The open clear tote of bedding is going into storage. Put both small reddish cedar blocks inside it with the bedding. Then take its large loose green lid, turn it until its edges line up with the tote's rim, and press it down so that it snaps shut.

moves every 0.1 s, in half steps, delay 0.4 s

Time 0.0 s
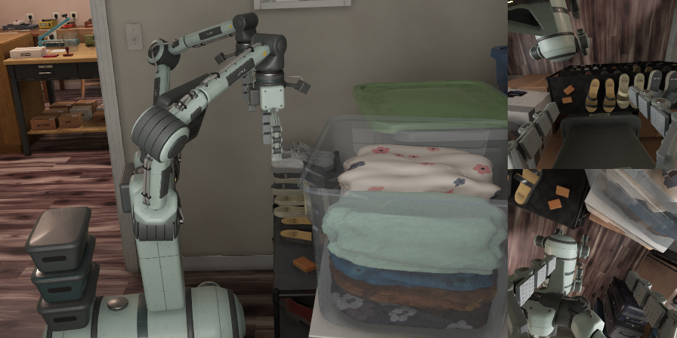C520 R506609572500600500513500401116e454577511 L491609679500600500486500599116e424576722

hold
R500494500 L500494500
R500482500e500482500 L500480500e500482500
R500466500e500464500 L500466500e500464500
R500454500e500456502 L500454500e500456498
R500452500e500458502 L500452500e500458498
R500456500e500458502 L500456500e500458498
R500460500e500460500 L500462500e500460500
R500470500e500464496 L500470500e500464504
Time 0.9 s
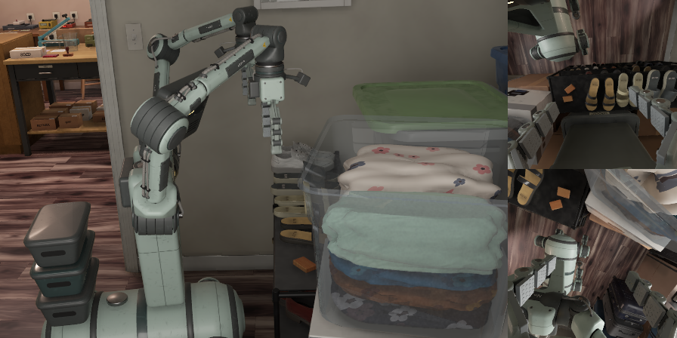C520 R506602572500600500513500401116e454570511 L492602679500600500486500599116e424570722

R500484500e500476494 L500484500e500476506
hold
hold
hold
hold
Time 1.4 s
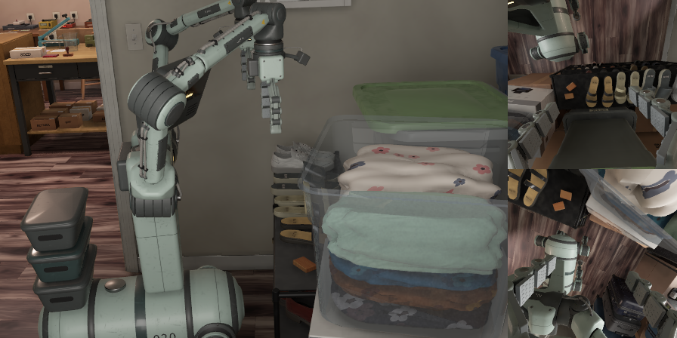C520 R506592572500600500513500401116e454560511 L491592679500600500487500599116e424560722

R492496488500500498500 L496510508498494500460
R481492473500500494500 L493526518496488502460
R466484453502500488500 L489544530492480504460
R454478434503500484500 L485560541490472504500
R449474424503500482500 L482570547490468506500
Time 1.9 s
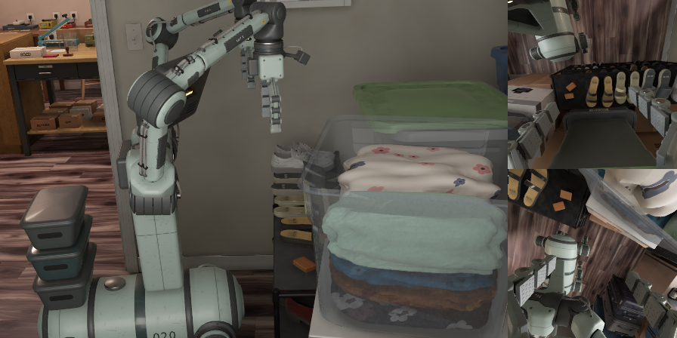C520 R505592571501600500513500401116e453561510 L491593679500600499484501599116e424560723

R447472422501500482500 L482570547490466506460
R445474420501500482500e419544461 L482572547490466506466
R445474422501500482500e387530480 L482570549490466506500
R443472422501500480500e376528496 L480570549490466506500
R445472422501500482500e378528506 L482570547490466506500
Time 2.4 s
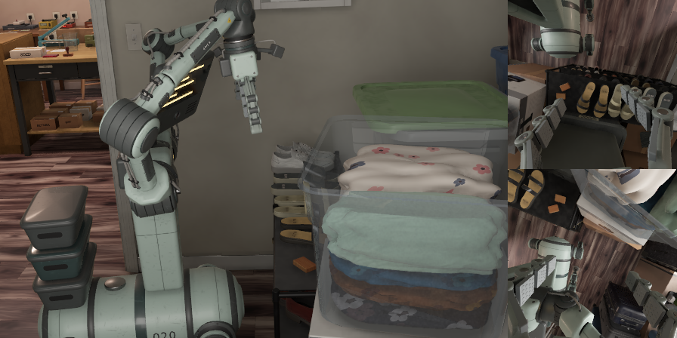C520 R493586553516599503513500401116e441573495 L487610691497599489459508591083e417573736

R447474422501500482500e387528516 L487570542490466506500
R450474430501502484500e403526521 L491568534490468506500
R464482451498502488500e435518518 L495558524492472504500e495592528
R481490471498502494500e464508513 L500546514494478504500e497570518
R489494482498500496500e476502511 L500542510494480504500e498560510
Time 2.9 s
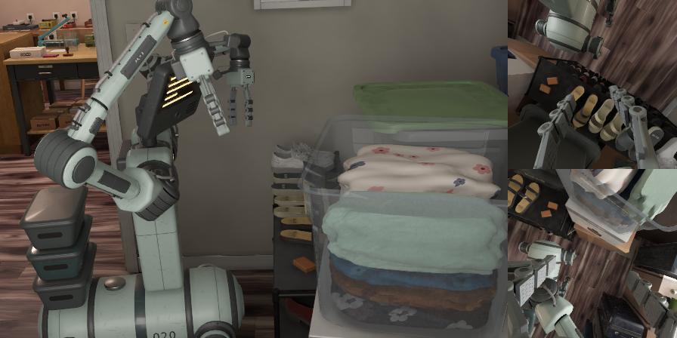C520 R478579532534594506514501401116e410583493 L483630703498597477431515571063e410597750

R492496488e486500508 L504546504494478504500e484530501
L506552498494474506500
L508558492492470506500
L517560483490468504500
L523562471488468504500
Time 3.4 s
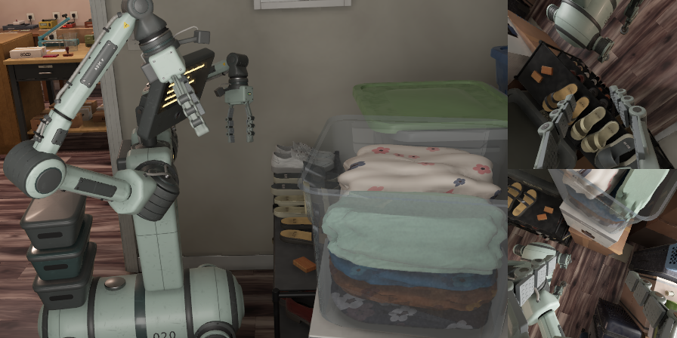C520 R472576524540591506514500401116e399587496 L483644707501595469416517551063e408617755

L532564455488466506500
L540562441490466506500
L545558430490468504500
L549554424490470504500
L551550422490472504500
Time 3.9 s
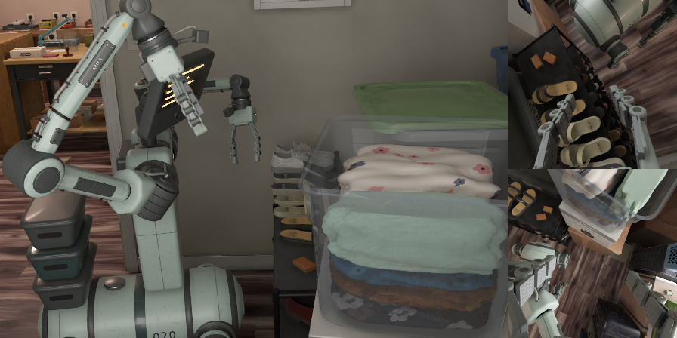C520 R472576523540591505514500401116e399586496 L489663699507591460403515518063e405613754

L551550420490472502500
L551548422490470502500
L549548420490470504500
L549550422490470504500
L549550422490470502500
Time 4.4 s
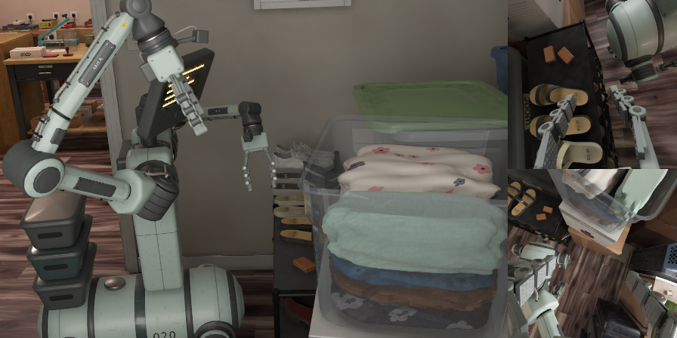C520 R472576523540591505514500401116e399586496 L501677680514588455401512492063e425643756

L549550424490472502500
L549550424490472504500
L549550424490472504500
L542544433492474502500
L530532453494480502500
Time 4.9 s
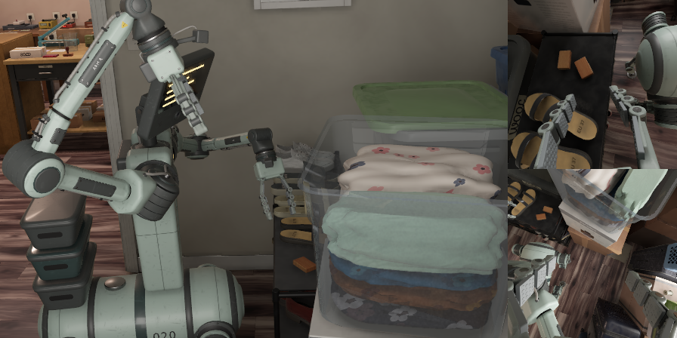C520 R472576523540591505514500401116e399586496 L514691657524585452407506464063e445666746

L519520475496488502500
L508510490
hold
hold
hold
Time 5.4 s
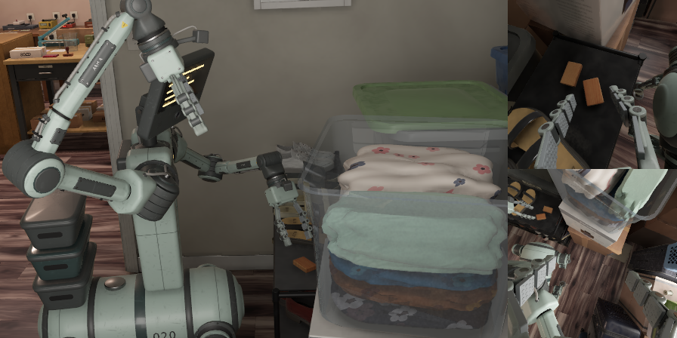C520 R472576523540591505514500401116e399586496 L524701641531582452416500446063e455679733

hold
L502512498
L504524494
L506538490
L506546490
L506542490
L504532492
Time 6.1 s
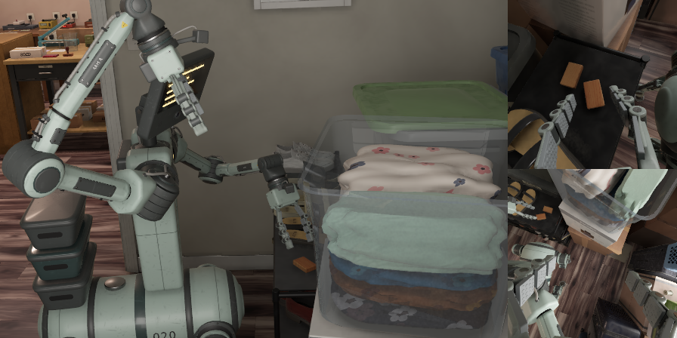C520 R472576523540591505514500401116e399586496 L525703641531582452416500446063e455681733

L504524494
L502518496
L502510498
hold
hold
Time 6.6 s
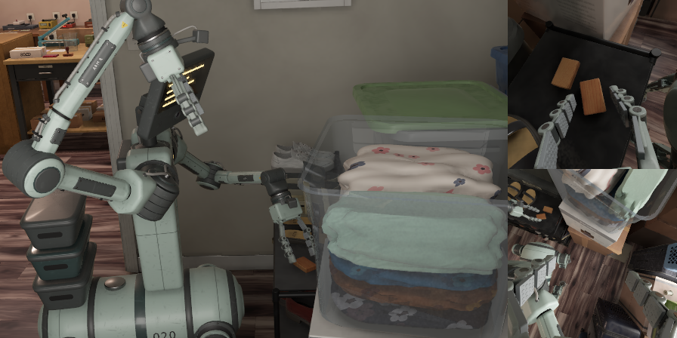C520 R472576523540591505514500401116e399586496 L526714638531582452416500446063e453684730

L500500500500500500463
hold
hold
hold
hold
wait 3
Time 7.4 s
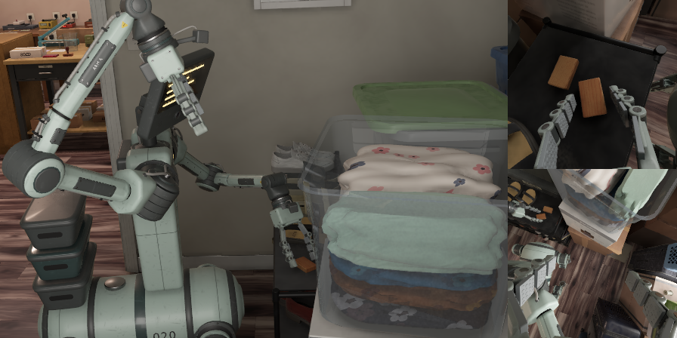C520 R472576523540591505514500401116e399586496 L527715638531582452416500446062e453685730

hold
hold
L500498500
L498486504
L494468508
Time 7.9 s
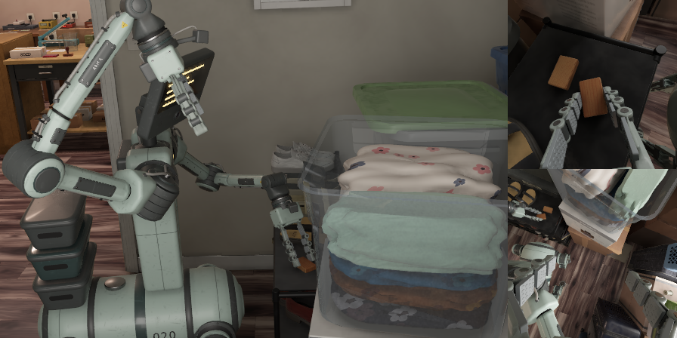C520 R472576523540591505514500401116e399586496 L527715638531582452416500446040e453685730

L490444514
L487430518
L489442516
L494460512
L498480506
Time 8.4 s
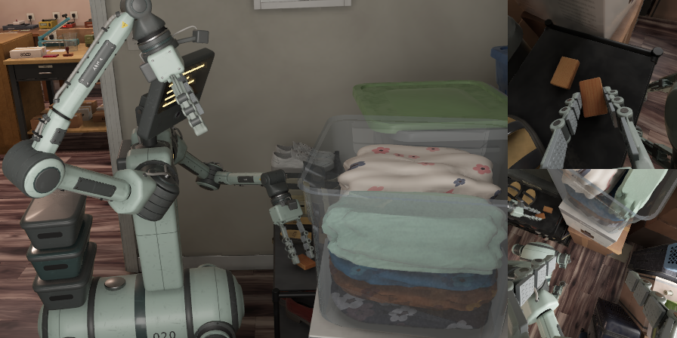C520 R472576523540591505514500401116e399586496 L526710639531582452416500446040e454682732

hold
hold
hold
hold
L500484500
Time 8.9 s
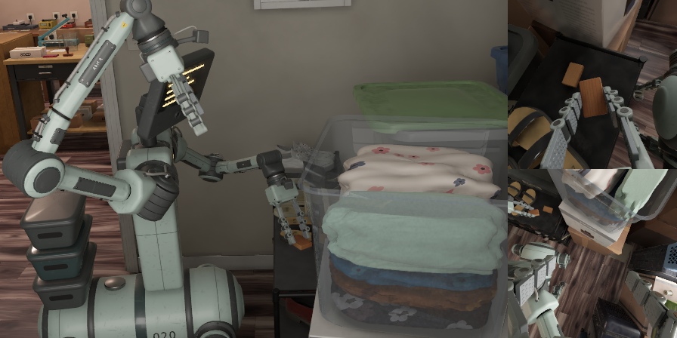C520 R472576523540591505514500401116e399586496 L524699642531582452416500446040e455678734

L500462500
L500436498
L500414498
L500400500
L502398500
L504398496500498500500
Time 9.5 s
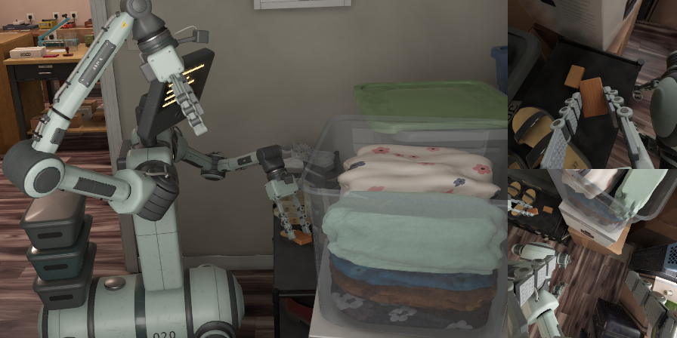C520 R472576523540591505514500401116e399586496 L524691642531582452416500446040e459676734

L504398494498496500500
L506398492498494498500
L508398490498492498500
L510398488498490498500
L512400486498488498500e547414486
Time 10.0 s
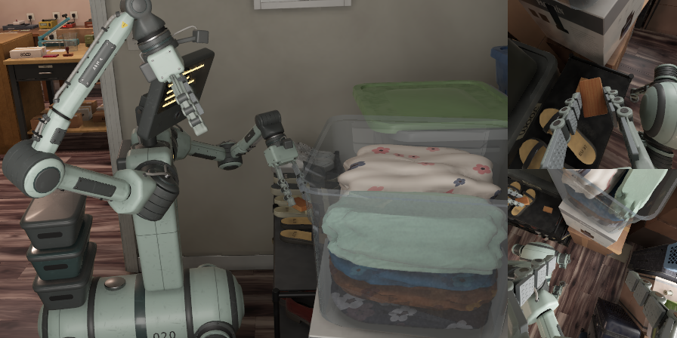C520 R472576523540591505514500401116e399586496 L524660642532582452417500444040e474664731

L515400485498486498500e538402489
L515398485496484498500e526398493
L515400483496484496500e523400485
L515400483498484496500e515398485
L517400481496484496500e513404476
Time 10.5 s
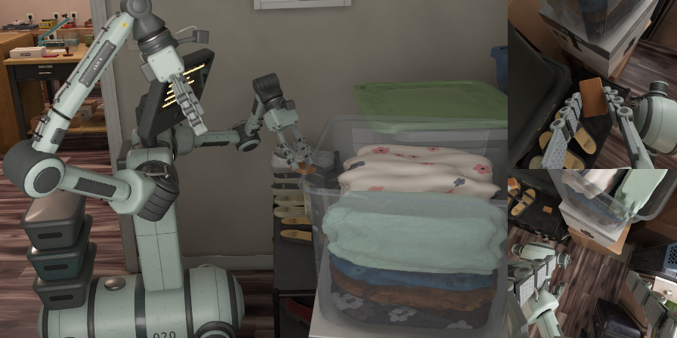C520 R472576523540591505514500401116e399586496 L528631638539581455424500435040e488643726

L519402479496484496500e507406472
L523406475496484496500e503406468
L527408467496486496500e508418456
L538416457496486496500
L546426448496486494500
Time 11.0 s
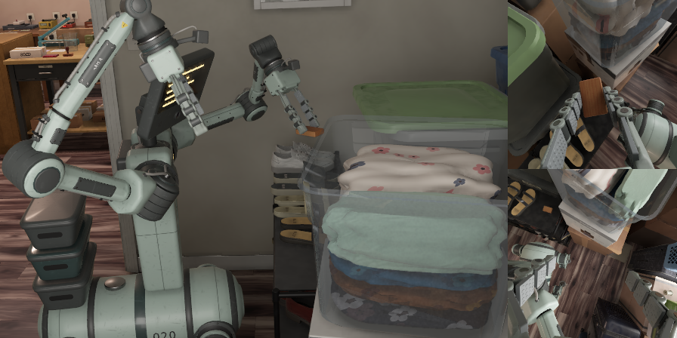C520 R472576523540591505514500401116e399586496 L532604632547579460435500424040e492614720

L554440438496490494500
L558452432496492494500
L565470426496494494500
L567484422496496494500
L569496420496498494500
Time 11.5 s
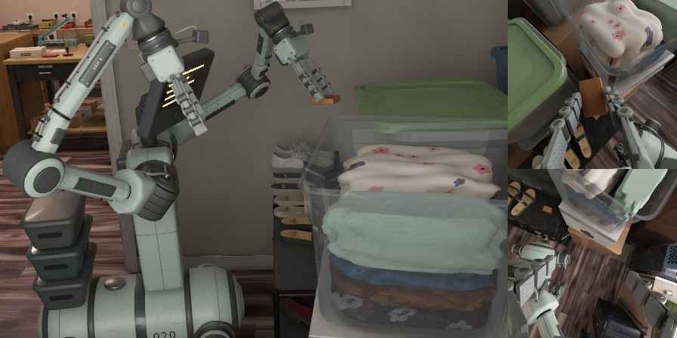C520 R472576523540591505514500401116e399586496 L543584620553577464444500417040e496595703

L569502420496498494500
L569504422496498494500
L569506422498500494500
L565512424498500494500
L561524430496500494500
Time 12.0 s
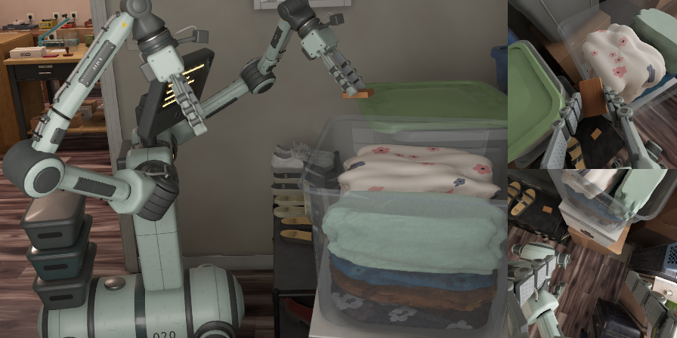C520 R472576523540591505514500401116e399586496 L561579599557574464448499415040e499588681

L552538442
L544550454
L535560459
L531562465500500498500
L525554475
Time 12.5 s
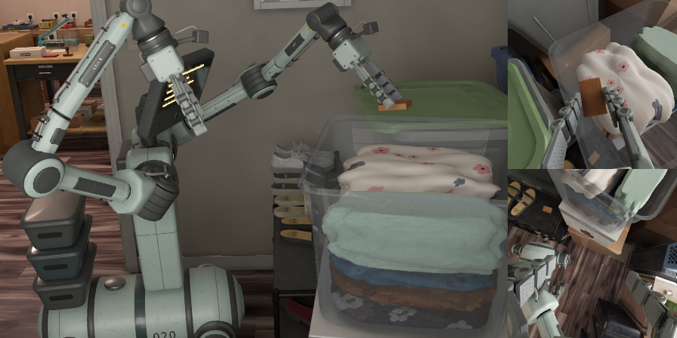C520 R472576523540591505514500401116e399586496 L577584579560571463448500415040e499588659

L515542483
L506534490
L502524496
L502514500
hold
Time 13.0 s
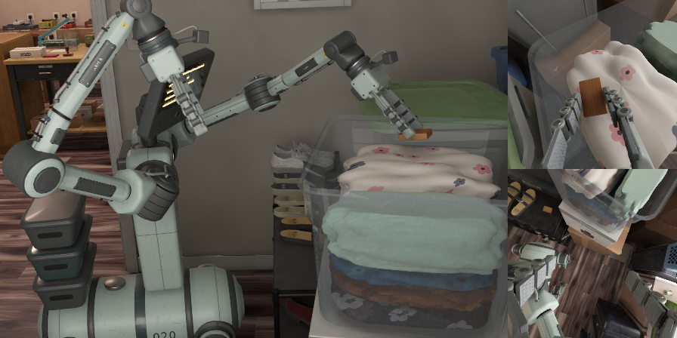C520 R472576523540591505514500401116e399586496 L585599571560571463448500414040e502595653

hold
L498502500500500500515
hold
hold
hold
hold
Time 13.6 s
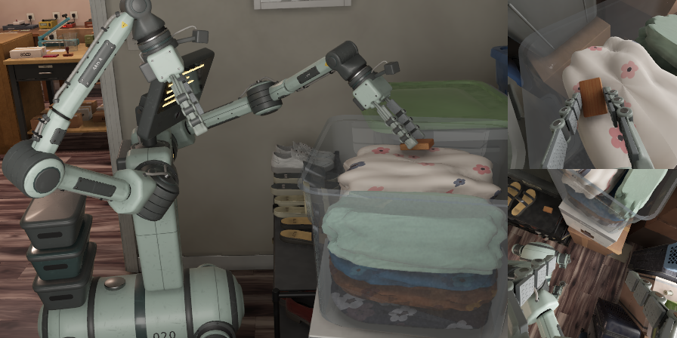C520 R472576523540591505514500401116e399586496 L585602570560571463448500415040e503597654

hold
L500490500
L500476500
L494458506
L483442519
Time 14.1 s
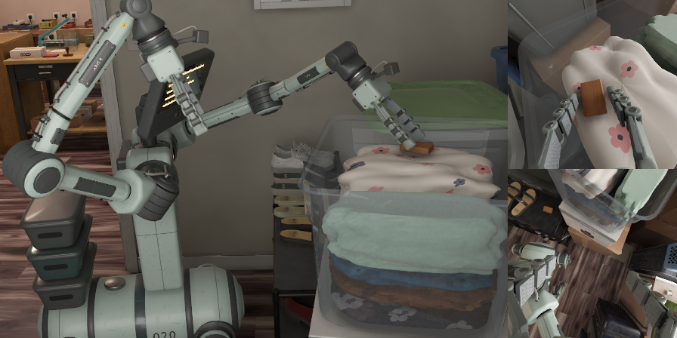C520 R472576523540591505514500401116e399586496 L585602570560571463448500415055e503597654

L469434537
L458432551500500502500
L448442560502500504500
L440460568506500506500e496486562
L435478576506502510500
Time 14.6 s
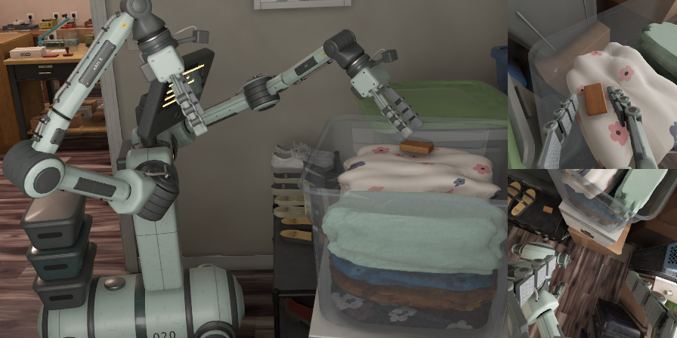C520 R472576523540591505514500401116e399586496 L582592573560571463448500415055e500591655

L435492580508502512500
L433498580508500514500
L431500578508500514500
L433506578509502514500
L435514580509506514500e479494575
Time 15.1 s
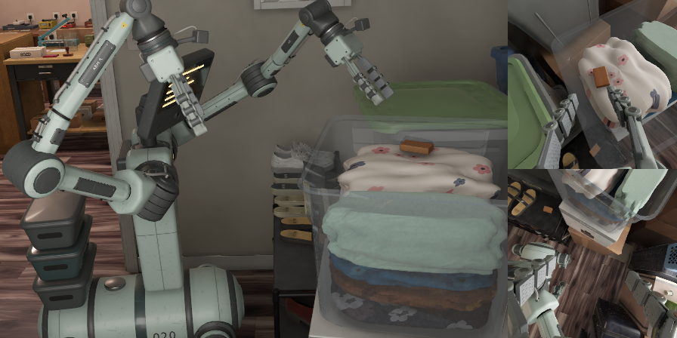C520 R472576523540591506514500401116e399587496 L566580592557575465448500415055e499587674

L437524578508510514500e467490589
L439538576508514512500e471506589
L448556568508520510508e479528585
L460576559506526510500e487550580
L470588547504530508500
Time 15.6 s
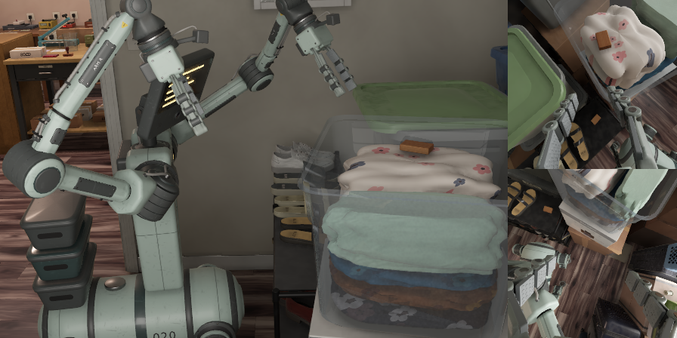C520 R472576523540591506514500401116e399587496 L546582616546583469444500417055e494586695

L481596535504534506500
L489600526502536504500
L495604518500536502500
L499604516500536502500
L502602514500536500500
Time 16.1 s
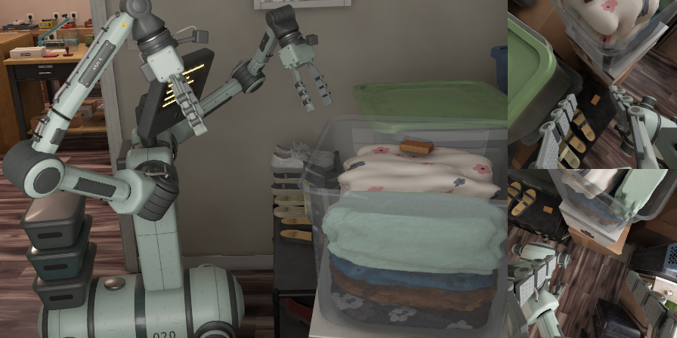C520 R472576523540591506514500401116e399587496 L536600630534587464428500431063e491600716

L502600512500534500500
L502600510500532500500
L504602510500528500500
L506602508498526500500
L508602506500524500500
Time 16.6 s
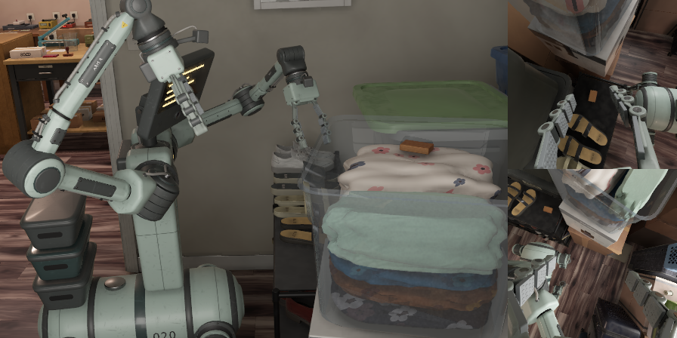C520 R472576523540591506514500401116e399586496 L536628635520587455408500460063e489622726

L510602504500520500500
L514600502500514500500
L516600501500510500500
L518600497500506500500
L520602495
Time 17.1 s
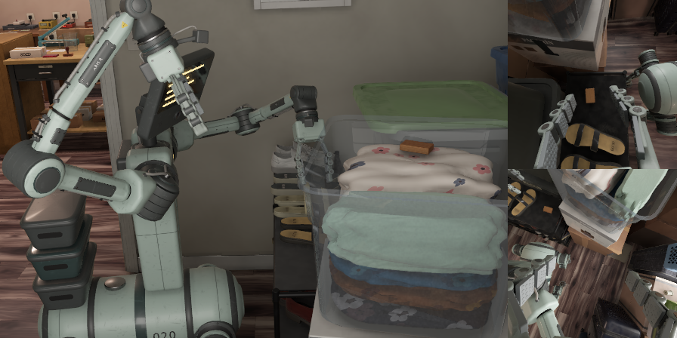C520 R472576523540591505514500401116e399586496 L537657637507587451401500485063e485640729

L522598495
L522594493
L518580495
L512556496
L506530498
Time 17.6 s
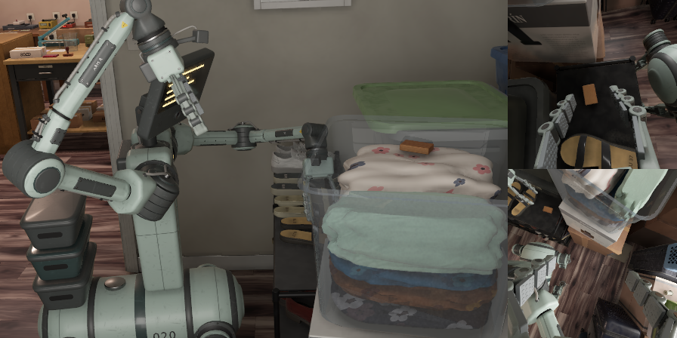C520 R472576523540591505514500401116e399586496 L542685636504587450400499492063e484653727

hold
L500502500
hold
hold
L500510498
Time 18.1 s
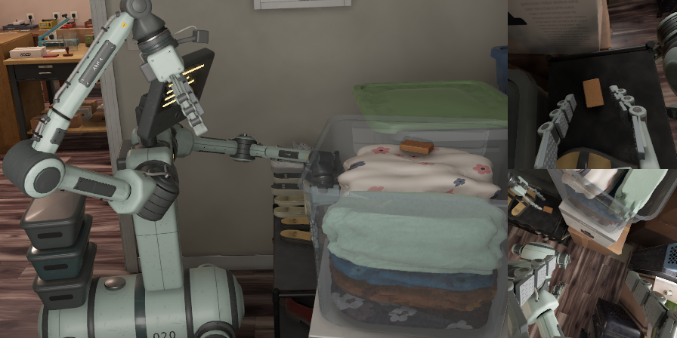C520 R472576523540591505514500401116e399586496 L546701635504587450400500492063e483658725

L500524494
L500540490e500510494
L502546490
L502540490
L502532492
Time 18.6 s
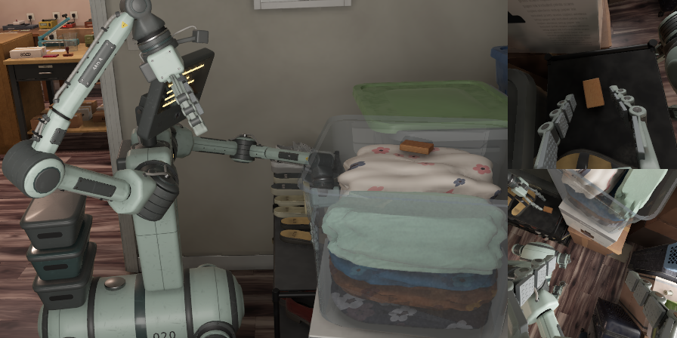C520 R472576523540591505514500401116e399586496 L546705634504587450400500492063e483659725

L500526494
L500520494
hold
hold
L500500502500500500463
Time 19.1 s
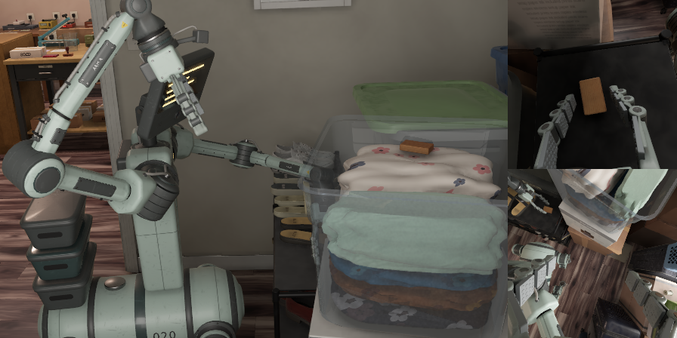C520 R472576523540591505514500401116e399586496 L546715632504587450400500492063e483663722

hold
hold
hold
hold
hold
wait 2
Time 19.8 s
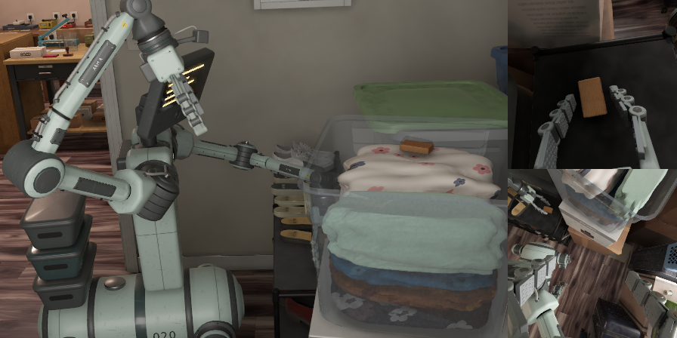C520 R472576523540591505514500401116e399586496 L546716632504587450400500492061e483664722

hold
hold
L500498500
L500484504
L500466508
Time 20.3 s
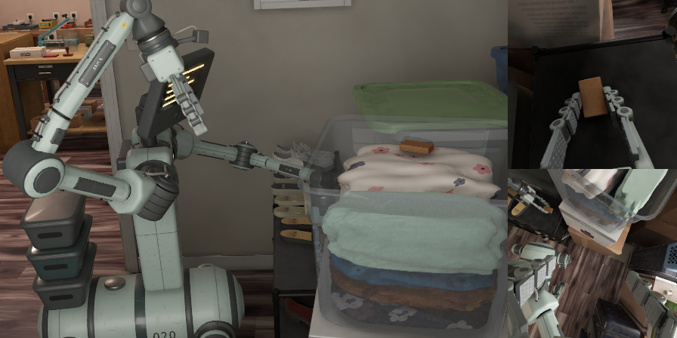C520 R472576523540591505514500401116e399586496 L546716632504587450400500492040e483664722

L498444514
L497430518
L499440516
L500460510
L500480504
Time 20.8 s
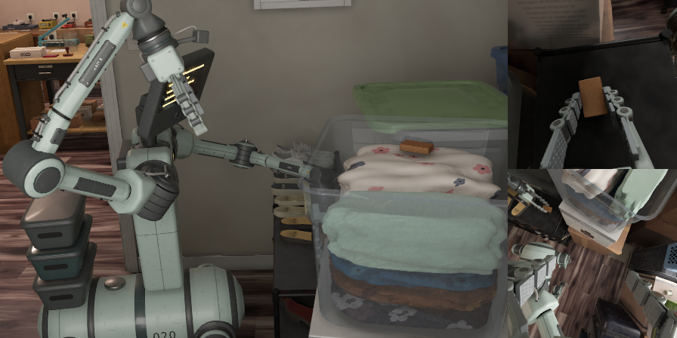C520 R472576523540591505514500401116e399586496 L546711633504587450400500492040e483660724

hold
L500500500
hold
L500498500
L496484502
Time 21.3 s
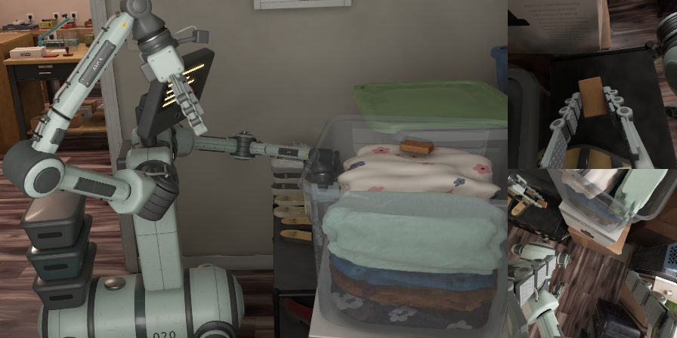C520 R472576523540591505514500401116e399586496 L546699636504587450400500492040e484656726

L492464502
L486438504
L480414505
L476400505
L476398503500498500500
L480398503500494500500
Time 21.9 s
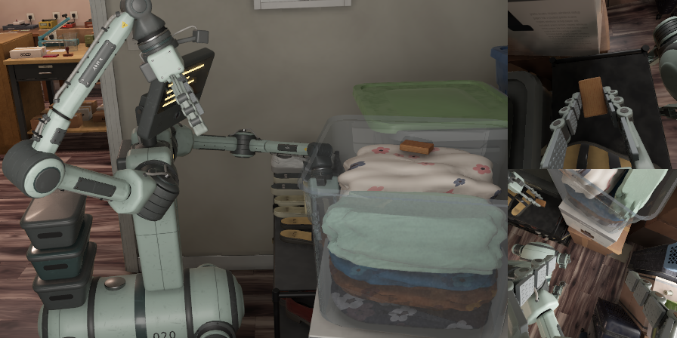C520 R472576523540591505514500401116e399586496 L544691637504587450400500492040e483653728

L484398501500492502500
L486396498498488502500
L488396494498482500500
L490396492500476500500
L494396490498474500500
